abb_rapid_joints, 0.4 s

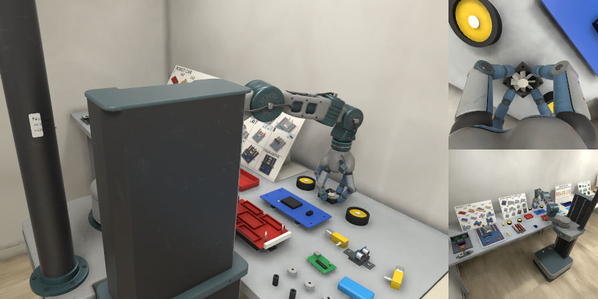R joints 58 51 73 36 0 71 -106, -30 -655 24, 0 0 -100, 100 -6 0, 54, tips 0 -36 157, 35 0 157, 0 37 157, -37 0 157. Torso joints 588. Base. Camera -559 222 558, 72 -57 -39, -60 -80 5
MoveAbsJ [57.9,51.2,72.6,36.2,0.3,71.2,-106.0], vmax, fine, tool0;
g_MoveTo 53.5;
Set_thumb [0.0,-36.0,156.7];
Set_index [35.3,0.0,156.9];
Set_middle [0.0,36.5,157.5];
Set_ring [-37.4,0.0,157.0];
Set_torso [588.0];
Set_base [0.0,0.0,0.0];

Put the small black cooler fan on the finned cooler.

MoveAbsJ [55.0,54.2,67.5,36.5,0.4,75.9,-106.1], vmax, fine, tool0;
g_MoveTo 38.7;
Set_thumb [0.0,-15.9,148.8];
Set_index [6.6,0.0,143.7];
Set_middle [0.0,5.0,142.9];
Set_ring [-6.1,0.0,143.5];
Set_base [-0.1,0.0,0.0];
